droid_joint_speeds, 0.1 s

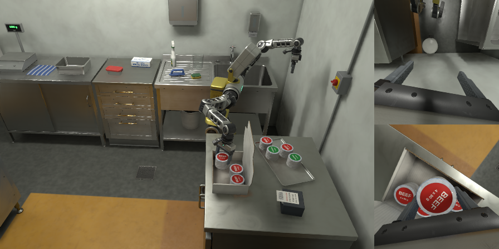R joints 51 121 -59 70 -81 90 76, 123 -733 147, -9 -15 -99, -86 51 0, 83. L joints 149 21 -135 60 143 -106 24, 461 214 362, 0 0 -100, 0 100 0, 110. Torso joints 386. Base. Camera 308 -1984 1308, -25 77 -59, 95 31 0

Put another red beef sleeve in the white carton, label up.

[0.06, -0.03, -0.20, 0.05, 0.01, -0.15, 0.03, 0.28, 0.00, 0.00, 0.00, 0.00, 0.00, 0.00, 0.00, 0.00, -0.001, 0.000, 0.000, 0.00]
